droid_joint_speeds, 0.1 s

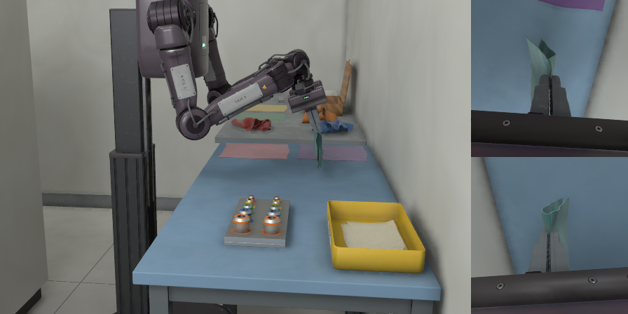R joints 9 0 -19 112 -20 -102 -52, 498 -82 165, 34 0 -94, -94 -1 -34, 2. L joints 12 11 -32 113 22 -102 -78, 496 97 165, 34 0 -94, 94 1 34, 2. Torso joints 844. Base. Camera 456 -1844 493, -12 97 -23, 99 12 0

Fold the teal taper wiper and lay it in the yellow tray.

[-0.10, -0.02, -0.01, 0.23, 0.00, -0.15, -0.01, 1.00, -0.03, 0.11, -0.09, 0.23, -0.01, -0.14, 0.13, 1.00, 0.000, 0.000, 0.000, 0.00]
